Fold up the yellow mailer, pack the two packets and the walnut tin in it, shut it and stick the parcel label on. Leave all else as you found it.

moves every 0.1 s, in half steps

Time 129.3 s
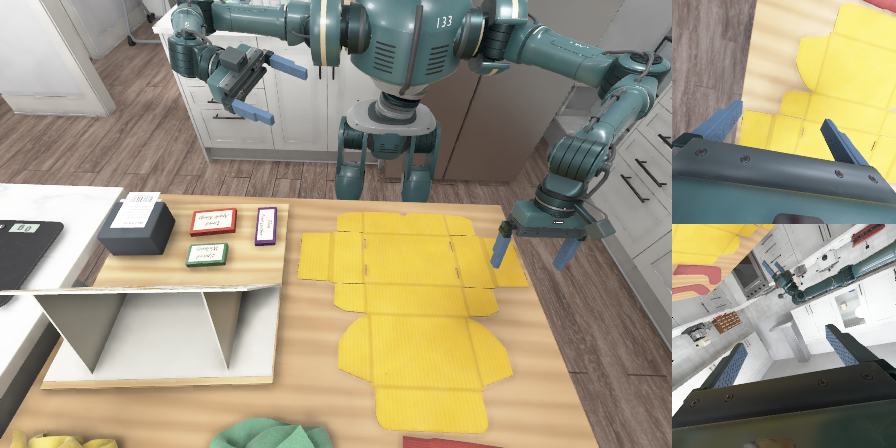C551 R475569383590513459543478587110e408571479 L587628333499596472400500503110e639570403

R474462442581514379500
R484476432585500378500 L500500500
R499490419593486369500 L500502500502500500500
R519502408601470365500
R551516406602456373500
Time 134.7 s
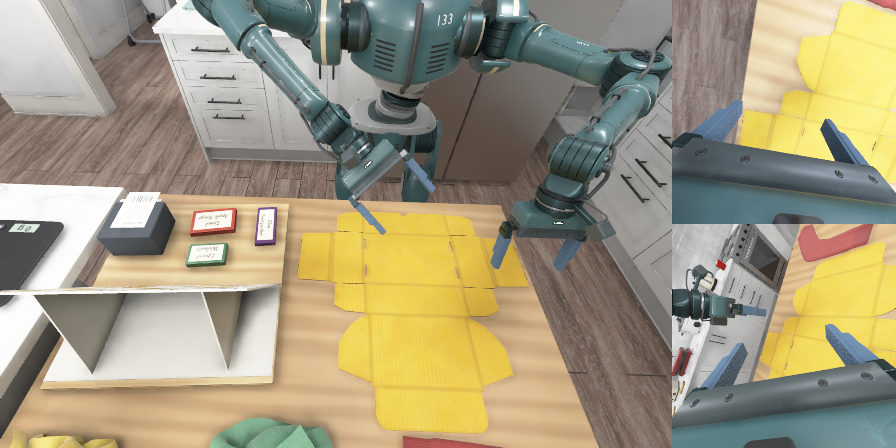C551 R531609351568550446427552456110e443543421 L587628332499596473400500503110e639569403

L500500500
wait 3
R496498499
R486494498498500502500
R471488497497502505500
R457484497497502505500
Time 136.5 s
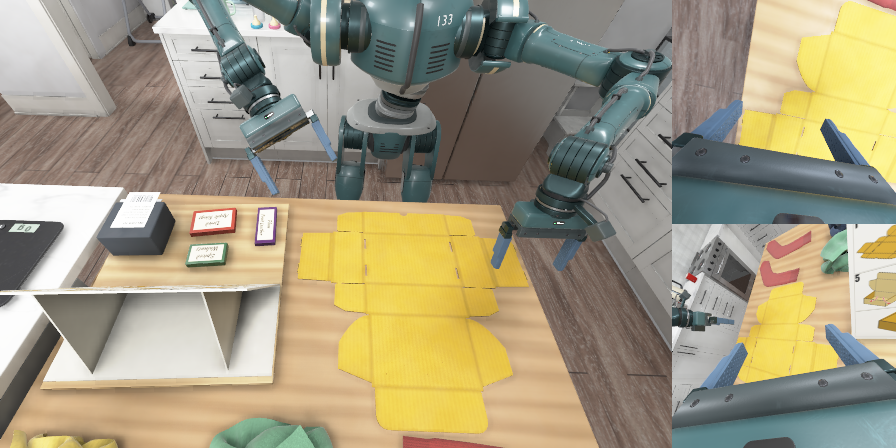C551 R480593358549558435413536466110e421536457 L587628332499596473400500503110e639569403

R417498547505512503500e463532579
R429504547506512501500e466544573
R443512546508510501500e470552564
R458518542508508499500e472560553
R474522537506506499500e477566542
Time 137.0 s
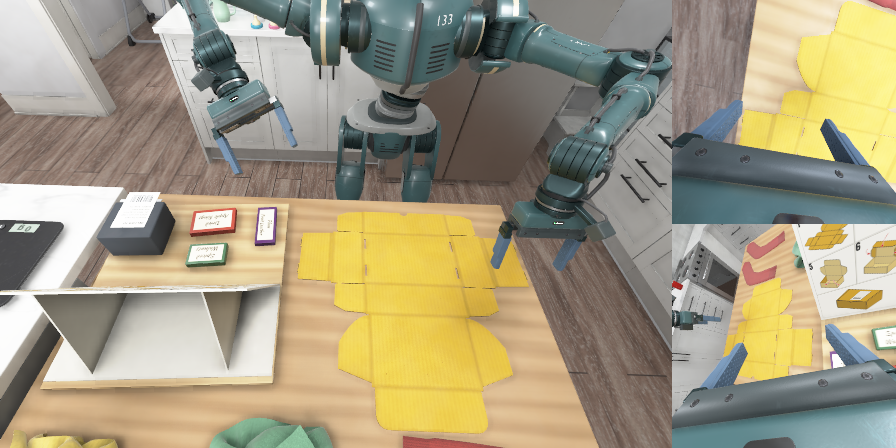C551 R462594370543562434410537477110e412549476 L587628332499596473400500503110e639569403

R485526531506504499500e482568527
R498526525506502499500e485568519
R509524519506500499500e489566506
R516522513504498499500e492560499
R520520509502496502500e494558491
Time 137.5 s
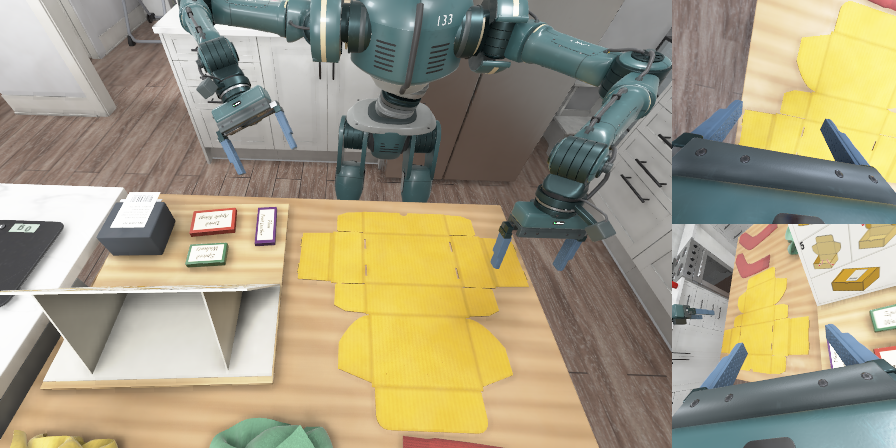C551 R462601377543564436410539480110e408567481 L587628332499596473400500503110e639569403

R525516504502496502500e497554484
R527512502502496502500e497548482
R524508500e499540482
R522506498500498502500e501526480
R518502499498498502500e503518483
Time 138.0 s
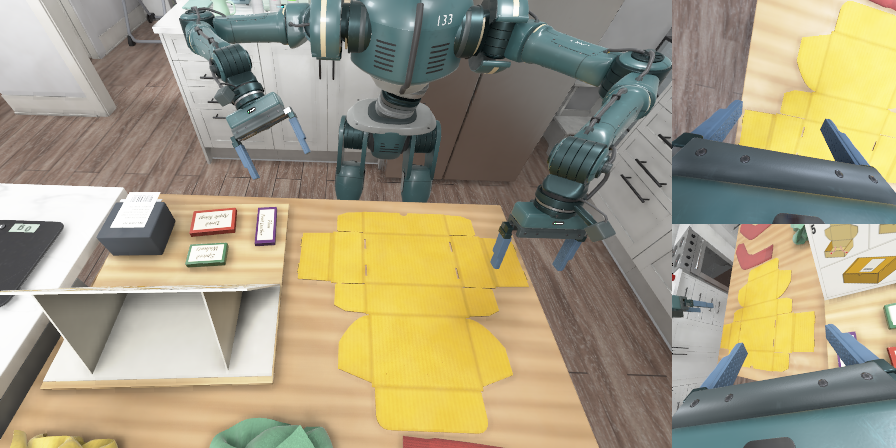C551 R468604377543566438410538478110e408578476 L587628333499596473400500503110e639569403

R514500498498498502500e502516488
R510502498500498502500
hold
hold
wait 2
R502502500
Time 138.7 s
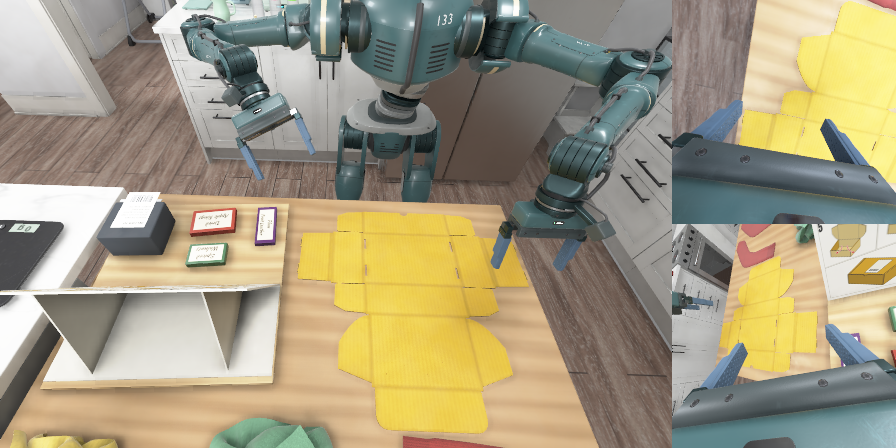C551 R470604377543566439410537476110e408581474 L587628332499596473400500503110e639569403

R503508495504502497500
R508516488505504493500e505518481
R513522482509506490500e506522473
R520530476511506490500e510534462
R532536472512506490500e514544453
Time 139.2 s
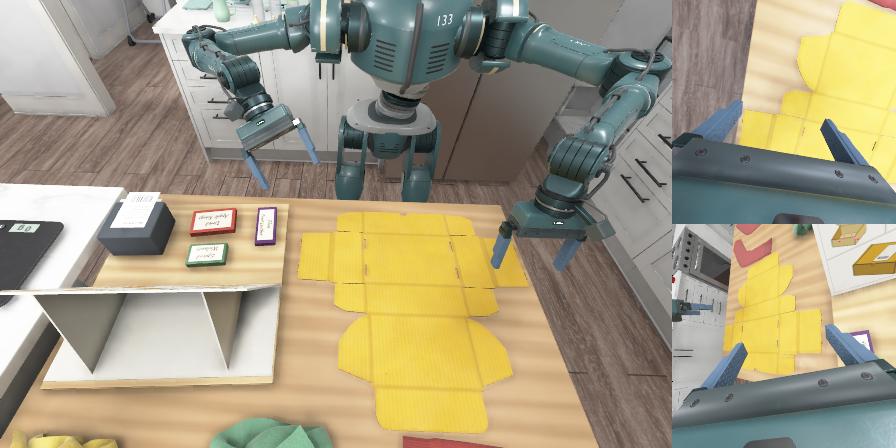C551 R473609373545567441412544482110e410587468 L587628333499596473400500503110e639569403

R543542468516506489500e521548442
R557544464519506491500e528542426
R573548463519504495500e536536415
R585546463520502501500e545530407
R594542466519502505500e554520402
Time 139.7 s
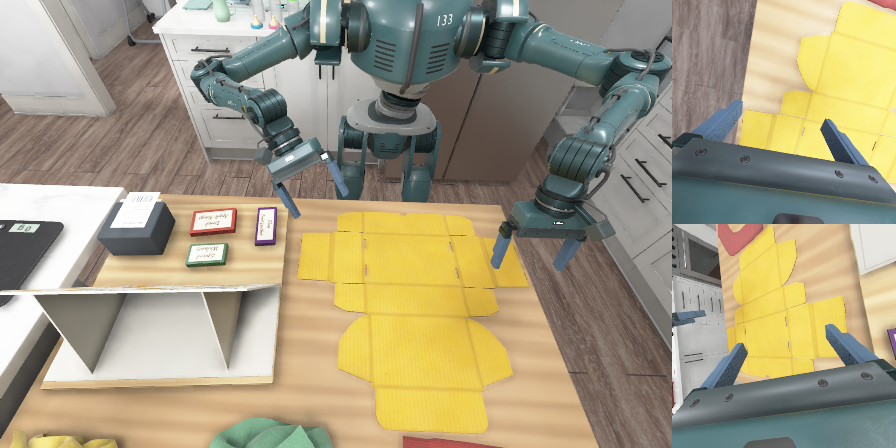C551 R490621363548573452414551494110e418598447 L587628332499596473400500503110e639569403

R600538469516500511500e562506398
R601534473511500518500e568492399
R595528474506500523500e575480404
R585520477503502528500e578468412
R575512477497502531500e582458419
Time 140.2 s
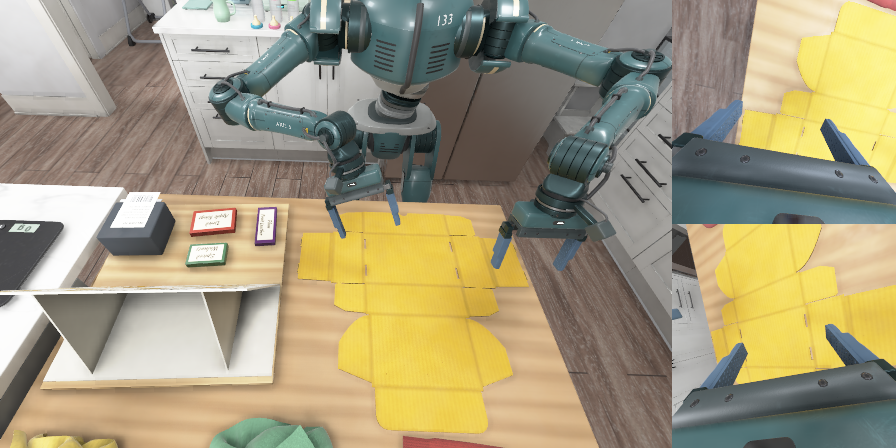C551 R516630355533585459407536500110e438595420 L587628332499596473400500503110e639569403

R565504477491504532500e578452432
R553498477487504531500e574450445
R541492479485504529500e570450456
R531490481484504525500e557456468
R523488482485504521500e547466478
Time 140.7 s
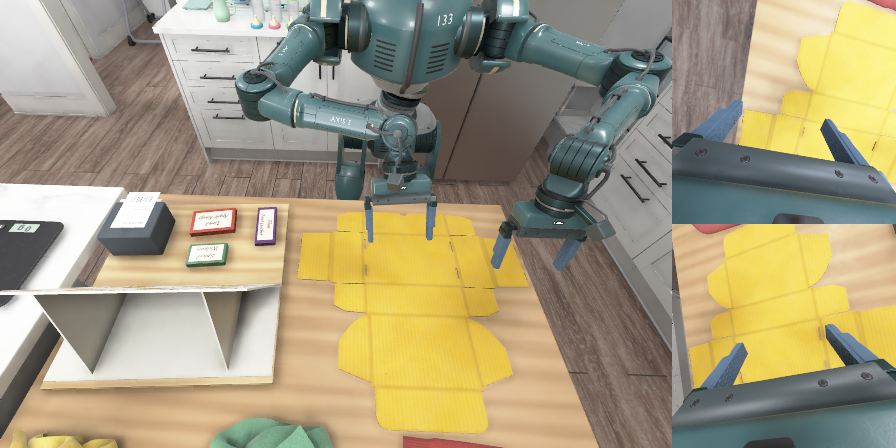C551 R530630349507586449400508501110e457582406 L587628332499596473400500503110e639569403

R516488485487504516500e540470483
R511490490489502510500
R505494495
hold
R500500500500500500500
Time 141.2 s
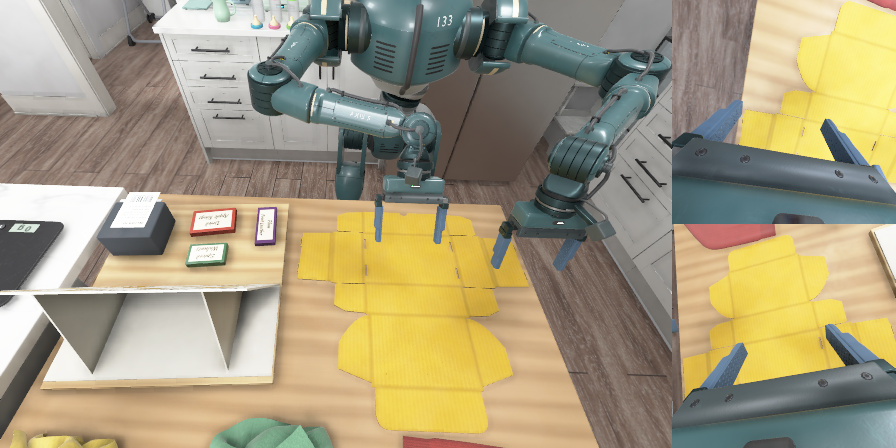C551 R532628347499582443400500503110e463578404 L587628332499596473400500503110e639569403

hold
hold
R501522471498500500460 L496526515502500500460
R504544442498500500460 L492550528502500500460
R508554430498500500460 L493560532504500499460
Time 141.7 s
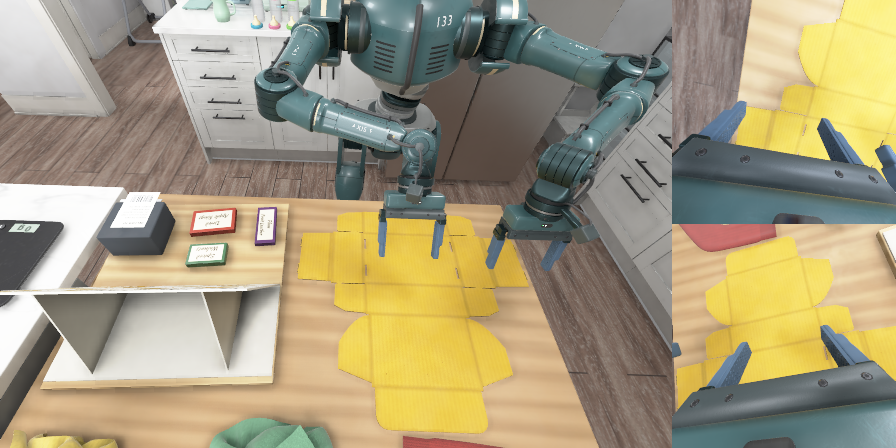C551 R533632341498581442400500503097e466581403 L586633336499596474400500503100e640572403

R508550430496500501462e543522493 L493558534504500501460e508516501
R507550432496500501500 L492558534504500501460
R507550432496500501500 L491558532504500499460
R507552432496500501500 L493560532506500499460
R507552434494498499500 L494560525504500499460
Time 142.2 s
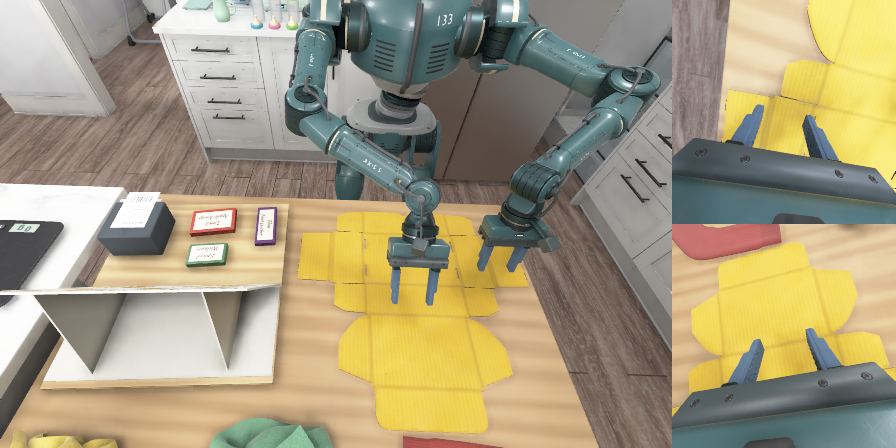C551 R535648320497580440400499503059e480588402 L584651345500598478400500503050e641577404

R506560442 L496562511502500502460
R505564455 L495562497500500502460
R502552475 L499550496500500500463
R499534494 L502532502
R498516502 L500514502
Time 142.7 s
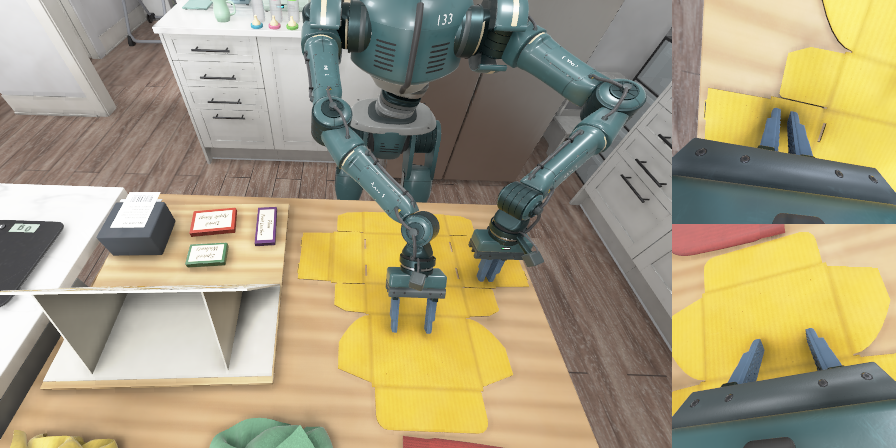C551 R535659312498578438400500503060e493596404 L584662345499598478400500503006e639584403

R499512504 L501514506
R495512517 L497514517e502496500
R491512532e459494495 L493514532
R487512543 L489514542
R487512541 L491514542
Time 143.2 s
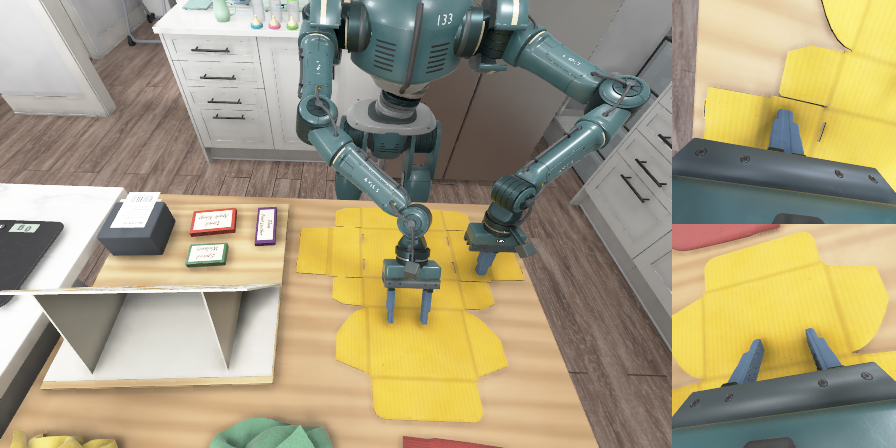C551 R533659318498577437400500503059e485595403 L582662351499597477400500503000e640582404

R492512528 L495514529
L498512514
L499498506
L499484496
R500512502 L505478455498500500500
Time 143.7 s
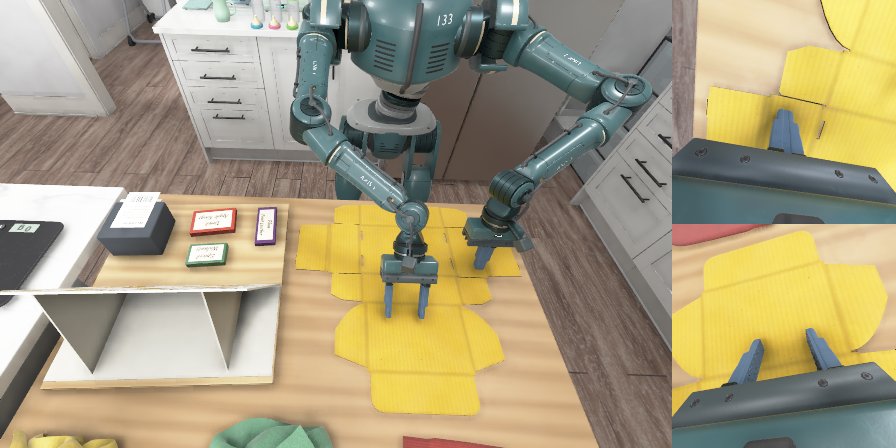C551 R533659320498578437400500503059e481595403 L582660351499598478400500503000e641582404

R500514500 L510480415492500501500
R500520500 L515486398490500500500
R498526502 L517486394490500500500
R498528502 L514488392490500500500e452502478
L513492394488500500500e448506478
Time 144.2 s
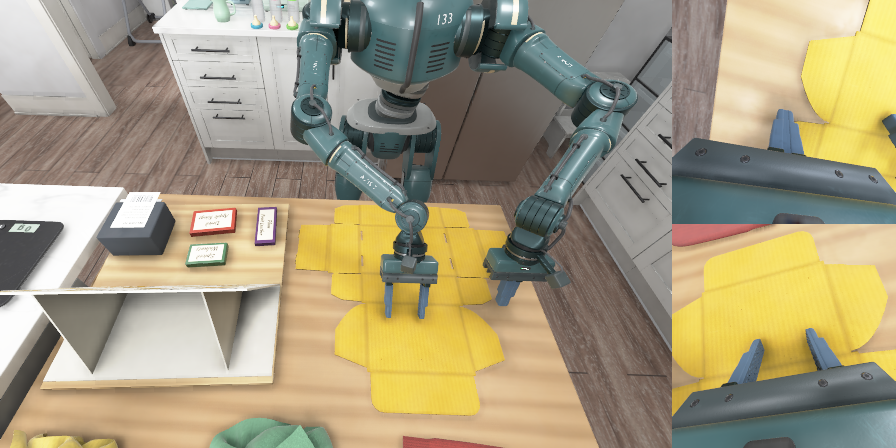C551 R533659320498577437400500503059e482595404 L585655324499595469400500503000e631583399

L508510403e431518477
L504530414496500501500
L500534439496500501500
L500530474
L501524492
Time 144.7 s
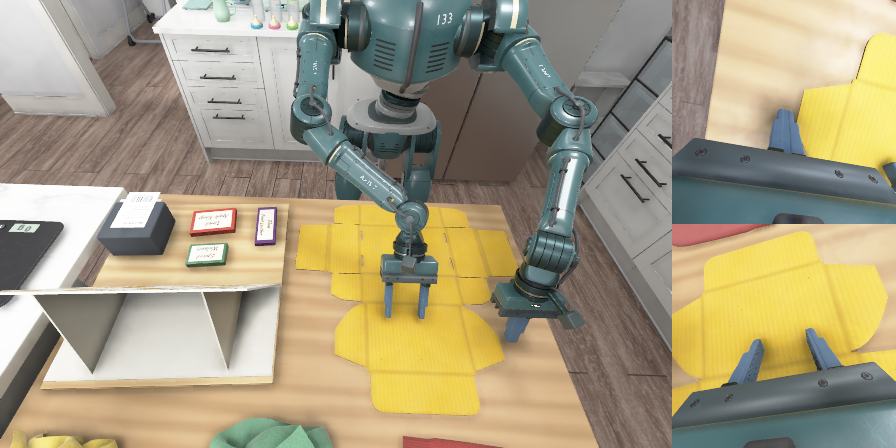C551 R533659320498577437400500503059e482595404 L586661309499594466400500503000e614589395

L501524496
L499520496
hold
hold
L489512494
L478504491
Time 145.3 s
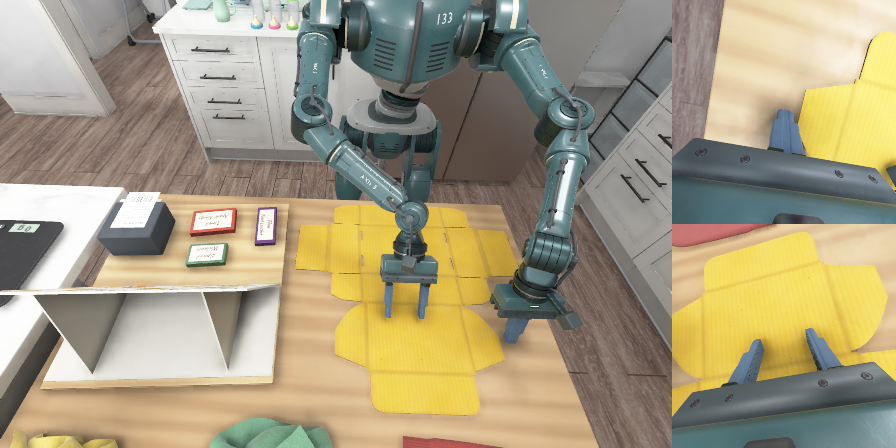C551 R533659320498577436400500503059e482596404 L586662309499594465400500503000e613590395

L468502491
L471502495
L481500497
L481496497
L481492497500500510500
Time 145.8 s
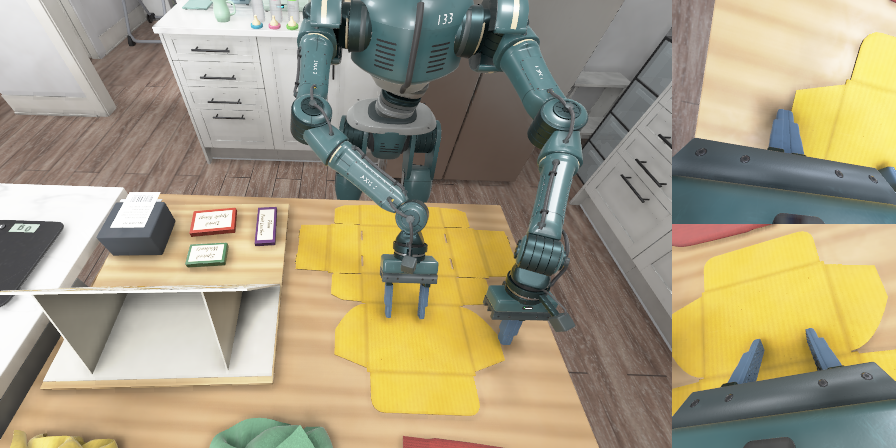C551 R533659320498577437400500503059e482595403 L583662308500594465400501502000e609590394

L481486497499502520500
L482484499499502529500
L480484499497502533500
L477484498496502537500
L475482498497500541500
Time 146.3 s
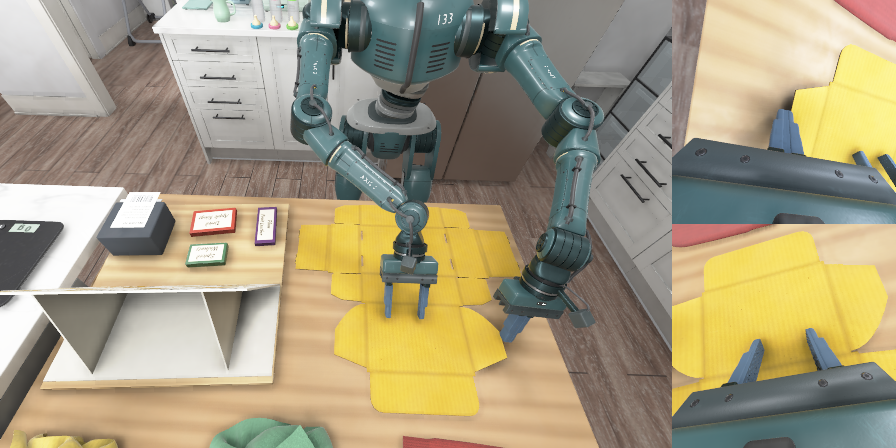C551 R533659320498577437400500503059e482595403 L582657308479591464402478502000e619591396

L471482499497500541500
L469486499497500541500e529516513
L467490499497500541500
L467496499496500539500
L465500500498502539500
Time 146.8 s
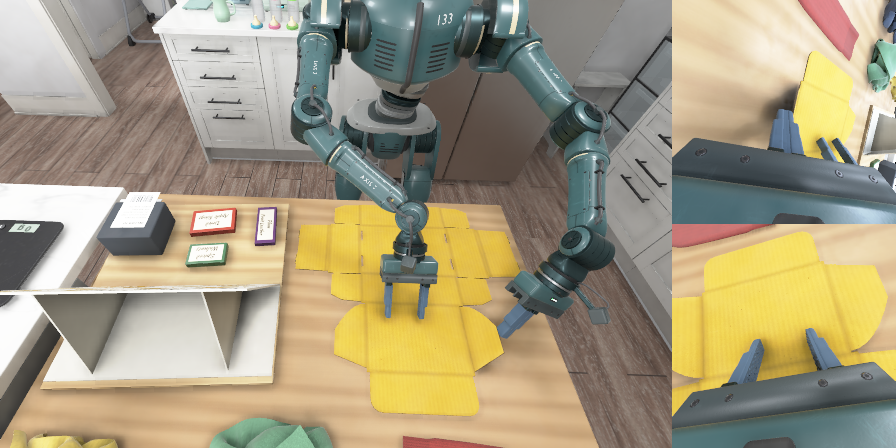C551 R533659320498577437400500503059e482596404 L576652309449577460416446502000e627596400

L473496498500500538516
L475494498502502534500
L475492498502504526532
L477488498503502518500
L483486497502500512531
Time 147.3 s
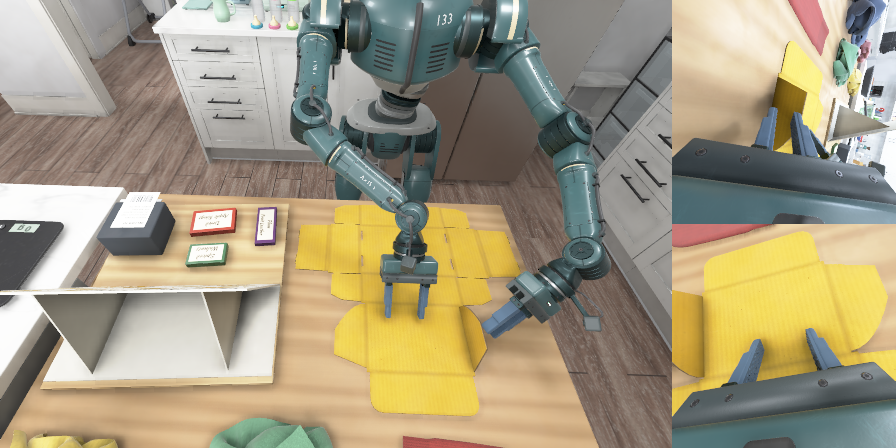C551 R533659320498577437400500503059e482596403 L570650309430561462434425502025e624602401

L485490496
L486494498
L491496497
L500504498500500500477
L511516496501500494500
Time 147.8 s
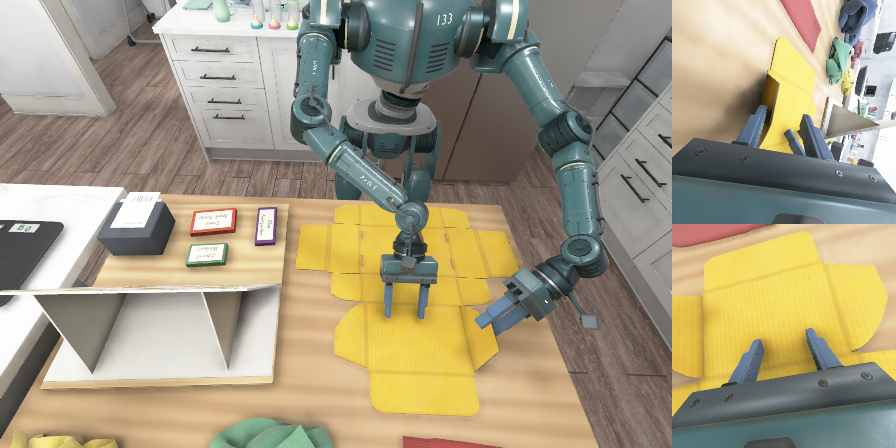C551 R533659320498577437400500503059e482596403 L567647309429559462436424502047e624602401

L522530496502500486465
L522534496501502484500
L518532497502502486500
L510522498503502491500
hold
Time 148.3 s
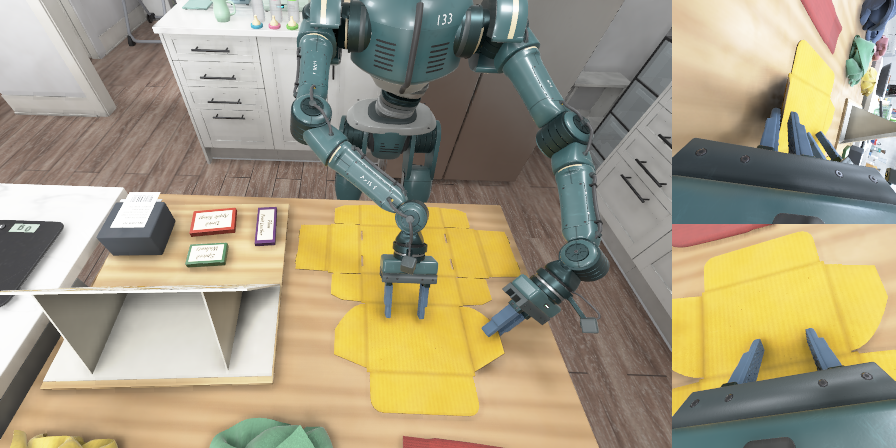C551 R533659320498577437400500503059e482596403 L572654309436567464427432502012e623601401

hold
L501502496500500500488
hold
hold
hold
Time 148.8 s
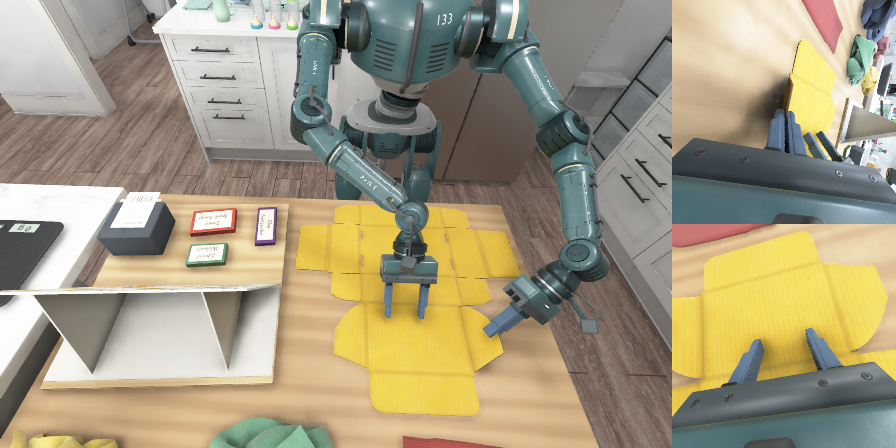C551 R533659320498577437400500503059e482596403 L572654309436567464427432503002e622601400

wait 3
L501504496
L501506494
hold
L501506494
hold
hold
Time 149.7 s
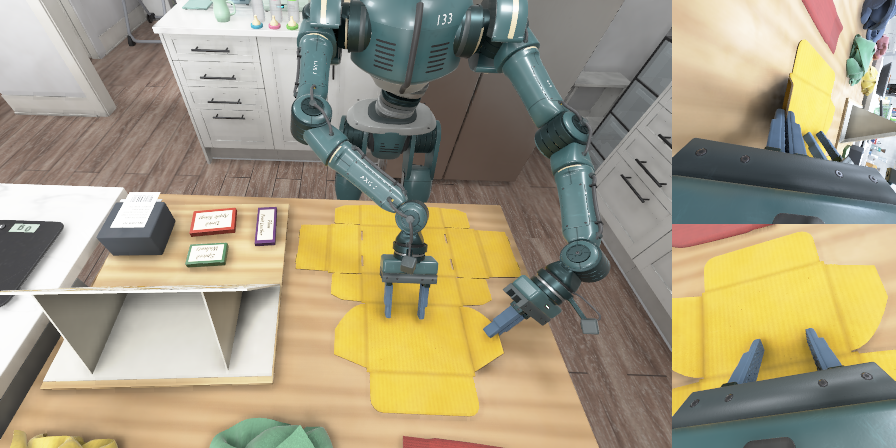C551 R533659320498577437400500503059e482596403 L572654309435567464427431503002e622601400

R500514502 L501506494500498500506
R499498506
R501484540
R503470581e443478499
R508474606498500500500e442482504
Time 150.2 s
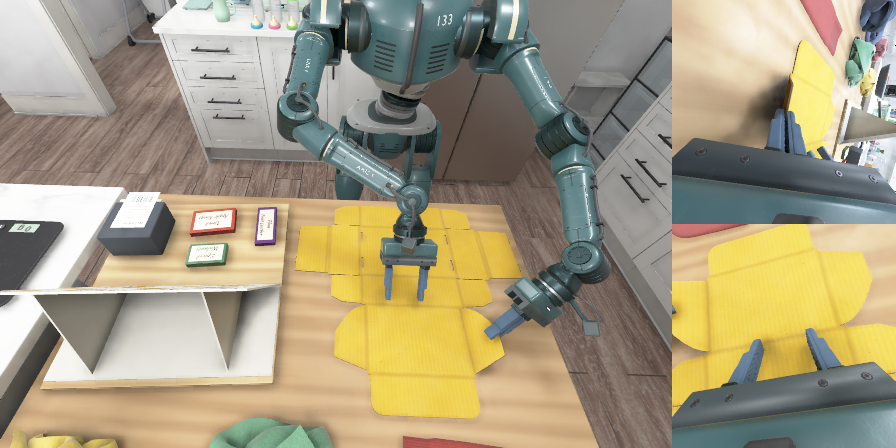C551 R533655332498578438400500503059e475593403 L572654308435567463428431502002e622602400

R510490622496500501500e451496508
R512498630e461506511
R510502634498500500500e475514510 L500506500502500498500
R512502632496500501500e487518508
R512502632496500501500e499522506
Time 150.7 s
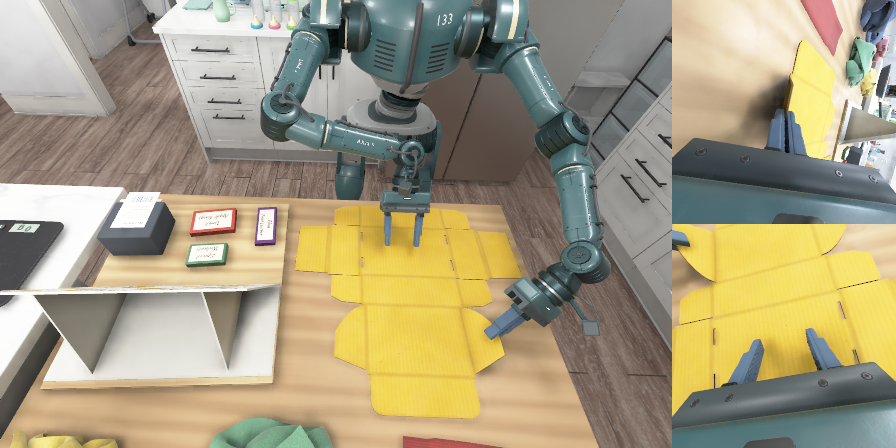C551 R537655367498576435400499502059e465595406 L572654308435567464427431502002e622601400

R509510604e507522505
R504524562e509522505
R501530530e507520505
R500526512e503514504
R499522504 L501496504494504501500
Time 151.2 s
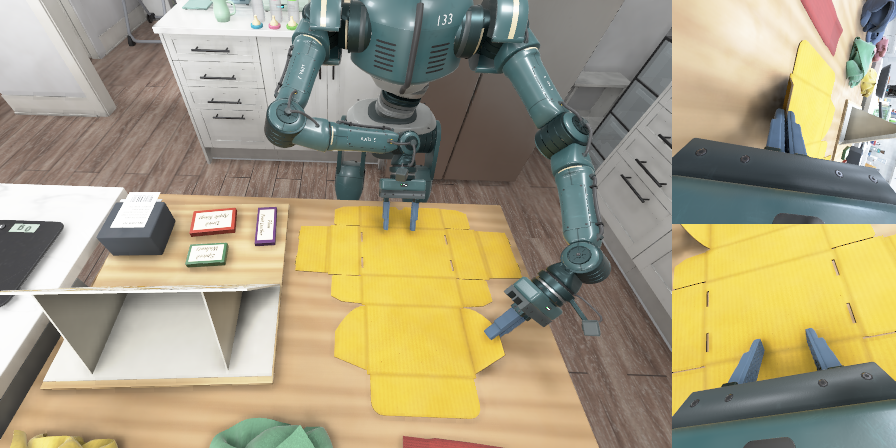C551 R538660379498575434400499502059e467600407 L572654308435567463427431502002e622601400

R498520502 L501480508485508505500
R497524505 L503454520475516508500e561504524
L504434534467528512506e571504535
L506428548459536511500e570510541
L506430558455540510500
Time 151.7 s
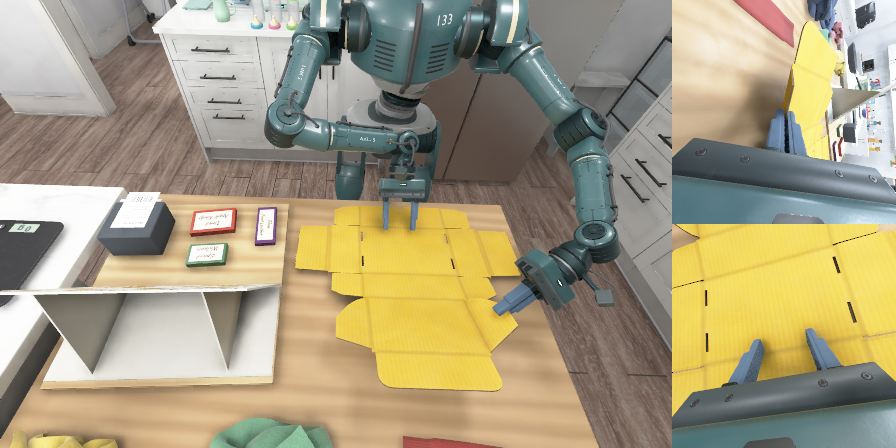C551 R538660380499574433400500502059e467601407 L573639316423549459437432537003e637603408

L505438566453546510500
L507448576449554511500
L505460580446560507506
L505470580445562501500
R498524502506502501500 L502482575444562495500
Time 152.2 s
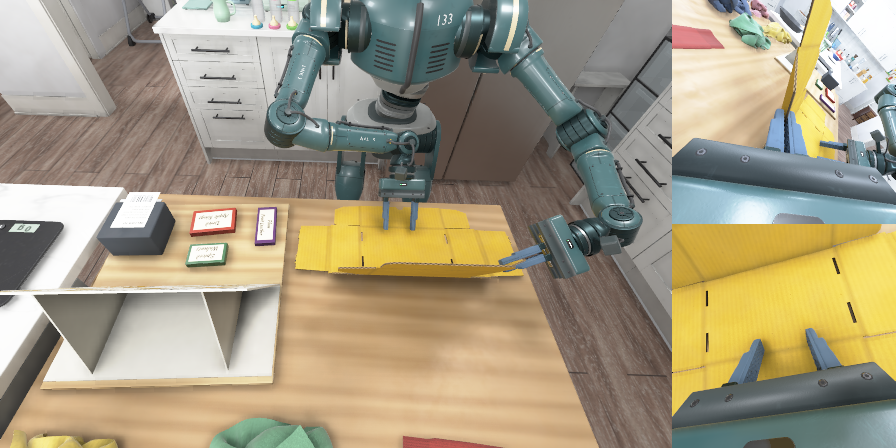C551 R538660380499574433400500502059e467601408 L576627335406530482471463588003e645609417

L501490569446564491500
L498496563445562487500e496486487
L498500559444558481500
L496504558443556475500
L493508554444554471500
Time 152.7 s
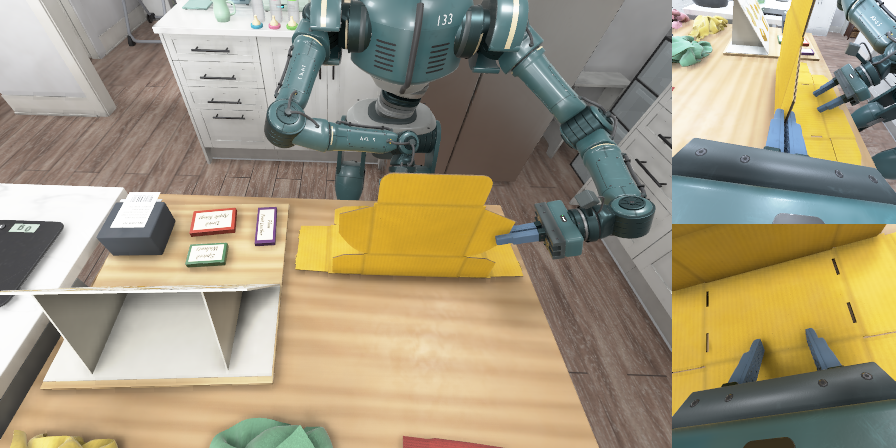C551 R538660380499574433400500502059e467601408 L577627349409541508514511598003e646606417

L490510548444552467500
L490512546443548463500
L487514545443544461500
L487516543442540459500e524476510
L487520541440536457500e526472512
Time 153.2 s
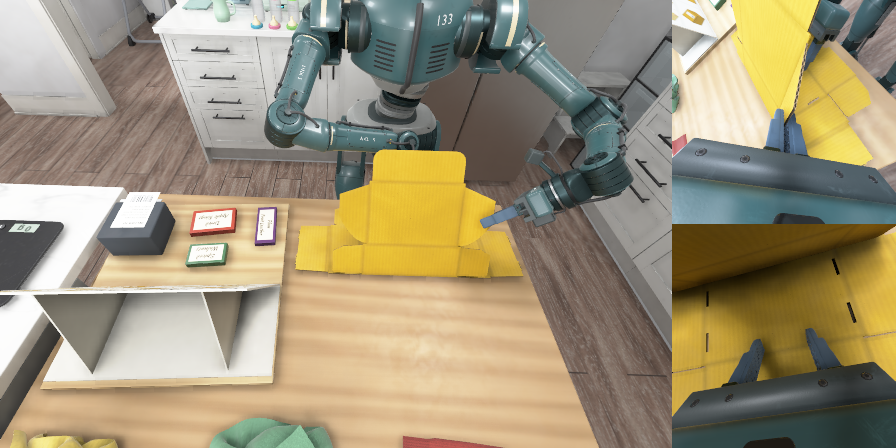C551 R538660380499574433400500502059e467601408 L575630362437577508565547560003e651601418

L487522541440530455500e523480514
L489516530456520467500e514490510
L494508513481508485506
L503500491515494508500
L508488472548480530500
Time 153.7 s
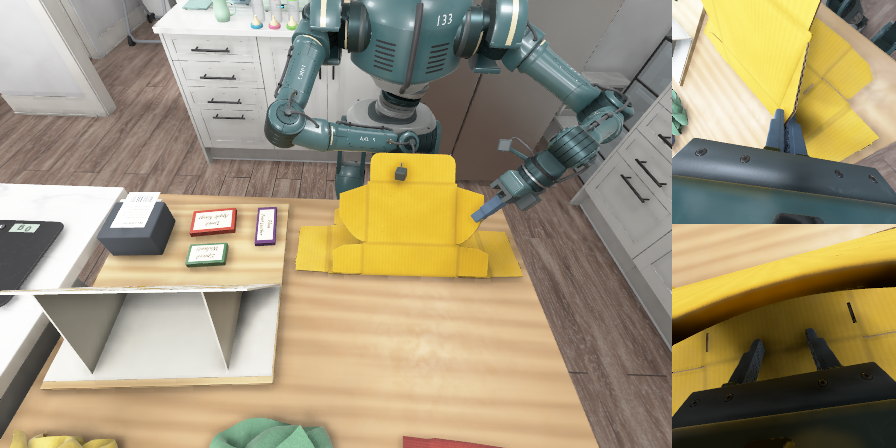C551 R538660380499574433400500502059e467601408 L574632365446584499575548546003e654599420

L509482460566470542500
L509482456568464545500
L505484455568462545500
L502486453568460543500
L502488449568458541506
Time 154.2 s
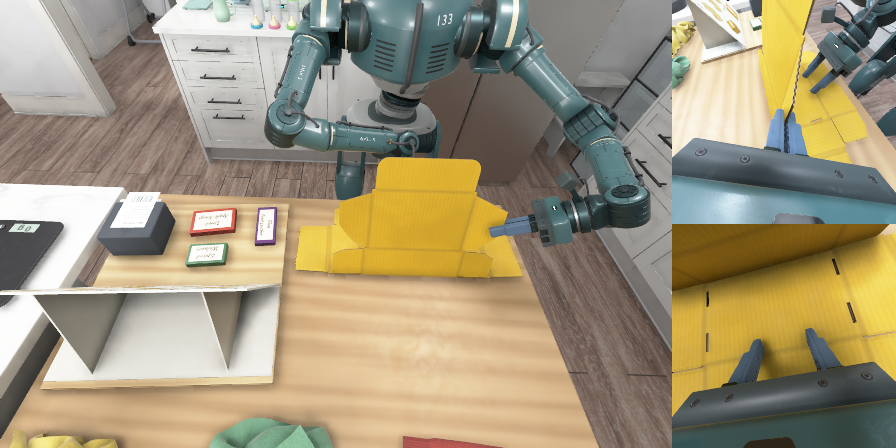C551 R538660380499574433400500502059e467601408 L576627353415549517533526591003e647604415

L499492443568458543500
L497496436567458546500
L496502430567462546515
L497504444551474536500
L497502472525488518500
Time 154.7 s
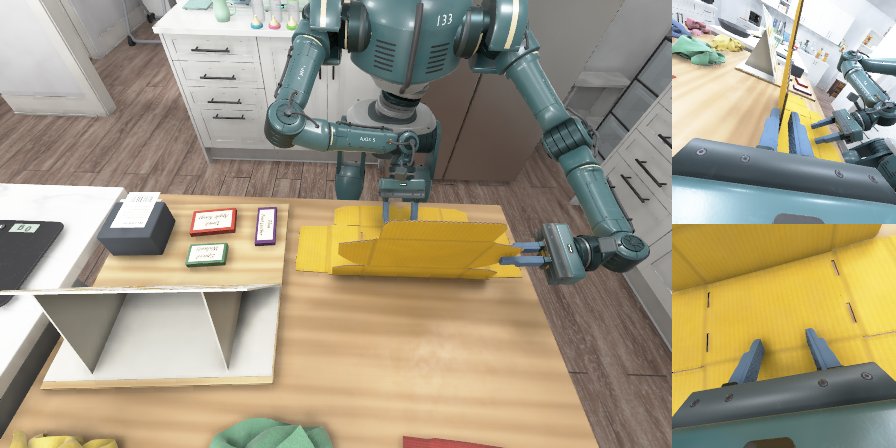C551 R538660380499574433400500502059e467601408 L576627338401513505502481598013e634611410

hold
hold
L523500494502498502500e508488497
L557498486507498503500
L557498488
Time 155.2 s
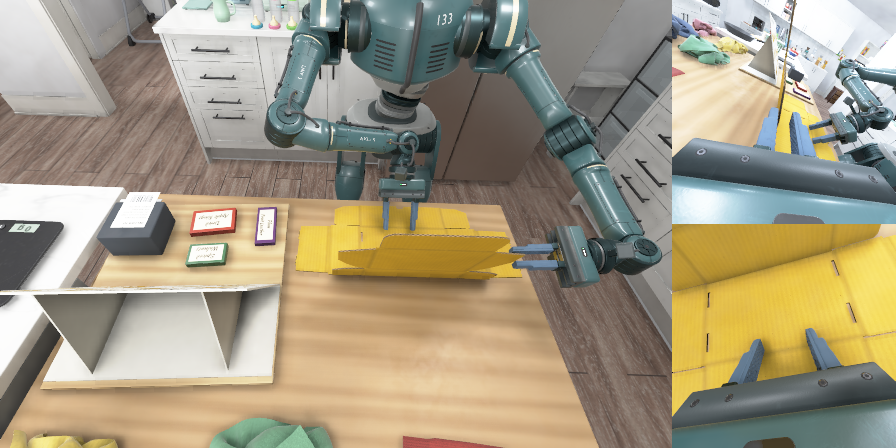C551 R538660380499574433400500502059e467601408 L582626337400509503500476597017e634608409

L525500494502500502500
hold
hold
hold
hold
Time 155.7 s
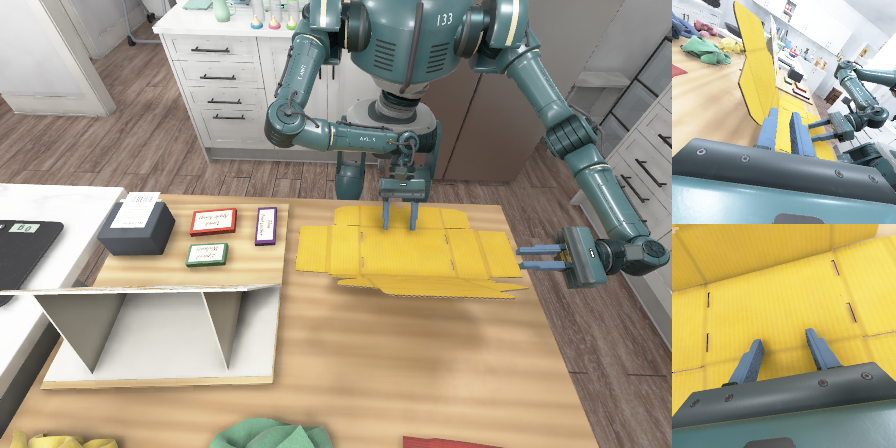C551 R538660380499574433400500502059e467601408 L585626336400509503501475597017e633607408

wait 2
L500502500
hold
L502502498
hold
L501504496506498497482
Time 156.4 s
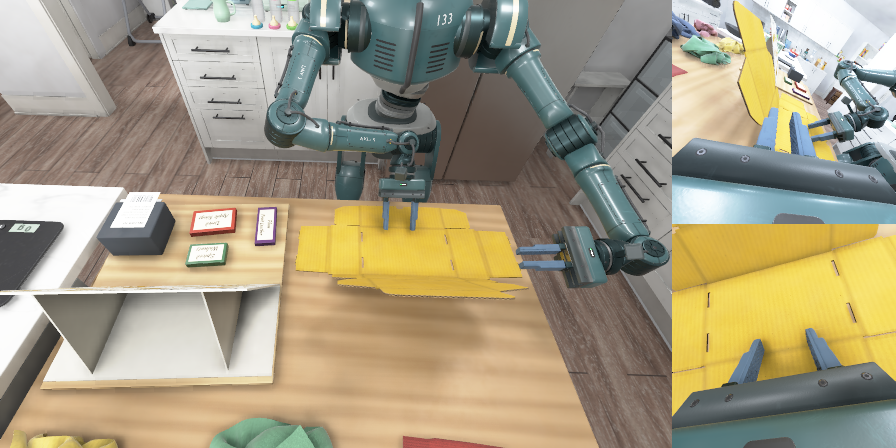C551 R538660380499574433400500502059e467601408 L585626336400509503500475597017e634607408

L505512491525484490500
L508522488543470481500
L512526488553466477500
L512526486555464477500
L510526486555464477500e542476521
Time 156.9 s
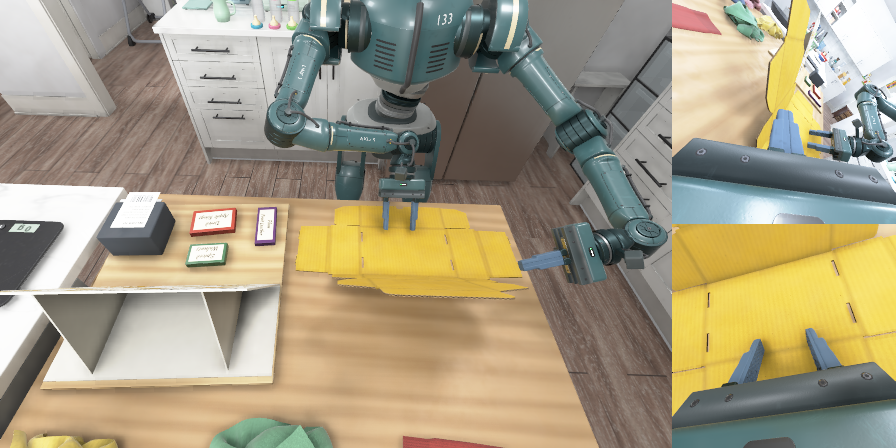C551 R538660380499574433400500502059e467601408 L587631334405528486472444578000e645608416

L510526488553464477500e537468512
L512526486553464477500
L510526486555464479500
L508526487555464477500
L506530489549464476500
